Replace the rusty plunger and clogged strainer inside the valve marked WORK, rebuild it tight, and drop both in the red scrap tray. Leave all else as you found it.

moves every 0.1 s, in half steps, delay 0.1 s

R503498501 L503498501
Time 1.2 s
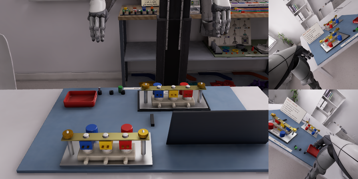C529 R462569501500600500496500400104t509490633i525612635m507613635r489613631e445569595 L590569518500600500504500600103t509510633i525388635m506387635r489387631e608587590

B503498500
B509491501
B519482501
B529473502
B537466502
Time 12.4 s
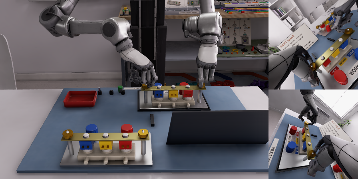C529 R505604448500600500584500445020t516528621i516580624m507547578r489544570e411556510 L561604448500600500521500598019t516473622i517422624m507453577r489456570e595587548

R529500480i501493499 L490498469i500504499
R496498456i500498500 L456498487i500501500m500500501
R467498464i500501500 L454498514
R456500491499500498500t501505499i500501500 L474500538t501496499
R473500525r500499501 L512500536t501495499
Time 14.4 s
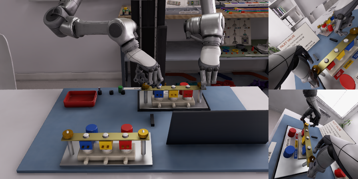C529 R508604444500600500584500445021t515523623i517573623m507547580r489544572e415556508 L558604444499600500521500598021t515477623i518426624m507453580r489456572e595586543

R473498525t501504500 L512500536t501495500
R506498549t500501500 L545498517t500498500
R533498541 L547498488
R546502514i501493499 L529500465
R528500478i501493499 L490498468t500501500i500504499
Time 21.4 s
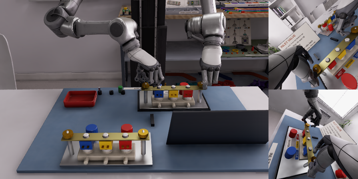C529 R509604446500600500584500445021t515523623i518573623m507547580r489544572e415557508 L560603444500600500521500598020t515476623i518426623m507453580r489456572e595586543

R460498507t501505499 L489498538t501495499e504508526
R487498539t500502500 L530500527
R521498548 L551498504
R543500528i501496499 L540498476i500501500
R542500497i501492498 L512500463i500505499
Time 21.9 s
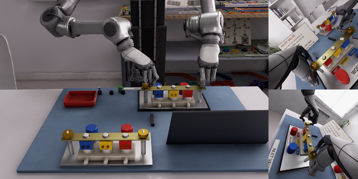C529 R506604449501600500584500445019t516528622i517579624m507547580r489544572e411556511 L562603447500600500521500598018t516472622i517423624m507453580r489456572e597587547

R512498465 L472498477
R481498456i500499500 L449498502i500501500
R458498475 L460498528t500498500
R460498507t501506499 L489500538t501495500
R487498539t500502499 L530500527
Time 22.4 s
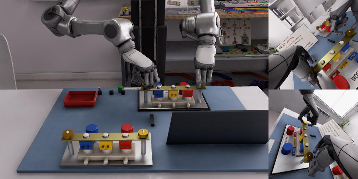C529 R505604444500600500584500445017t516527622i518574623m507547580r489544572e414555508 L556603446500600500521500598017t516473622i518426624m507453580r489456572e593587544

R519498550 L551496504
R543500528t500499500 L540498476t500500499
R542502497i501492498 L510498464
R512498465 L472498477t500501500
R481498456i500499500 L451498500
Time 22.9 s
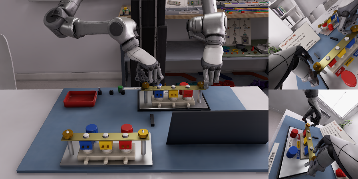C529 R510604448500600500584500445018t516526622i517574623m507547580r489544572e415558510 L562603443500600500521500598016t516472622i518426624m507453580r489456572e597586544

R458498475t501504500i500501500 L460500528t500498500
R460500507t501506499 L489500538t501495500
R487498539t500502500 L528498528
R519496549 L551496504t500499500
R543500528i501496499 L540498476
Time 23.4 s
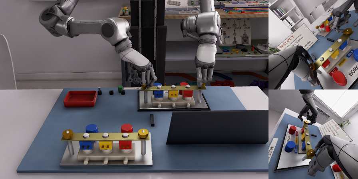C529 R504603447500600500584499445020t516528622i516581625m507547580r489544572e411556510 L559603448500600499521500598018t516472623i518423625m507453580r489456572e595587547

R542500497i501491498 L510500464
R512498465 L472498477
R481498456i500499500 L451498500
R458498475i500501501 L460498528
R460498507t501506499 L489498538
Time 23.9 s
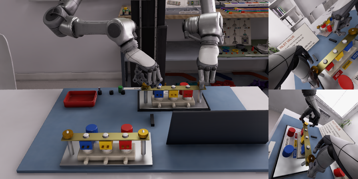C529 R507603444500600500584500445020t515524623i518573623m507547580r489544572e415556508 L557603445500600500521500598021t515476623i518426624m507453580r489456572e594586543

R487498539 L530498527t501497499
R519498549t500501500 L551498504t500499500
R543500528t500499500 L540500476
R542500497i502492497 L510500464
R512498465 L470498477
